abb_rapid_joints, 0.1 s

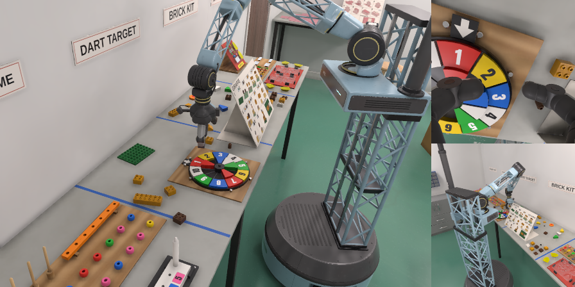R joints 19 63 47 103 117 -50 -22, 677 149 80, -6 -6 -100, -10 -99 6, 46, tips 0 -36 157, 30 122 160, 0 34 160, -30 125 157. Torso joints 632. Base. Camera 674 1365 826, -3 -85 -53, -100 0 6
MoveAbsJ [19.2,62.9,46.5,103.5,116.9,-49.9,-22.3], vmax, fine, tool0;
g_MoveTo 46.4;
Set_thumb [0.0,-35.9,157.5];
Set_index [30.3,121.5,159.8];
Set_middle [0.0,33.7,160.1];
Set_ring [-30.3,125.0,156.6];
Set_torso [631.7];
Set_base [0.0,0.0,0.0];

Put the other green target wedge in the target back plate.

MoveAbsJ [21.5,63.4,44.6,98.6,121.2,-50.2,-13.7], vmax, fine, tool0;
g_MoveTo 46.6;
Set_thumb [0.0,-36.2,157.6];
Set_index [30.3,125.8,155.7];
Set_middle [0.0,33.8,160.0];
Set_ring [-30.3,124.3,156.4];
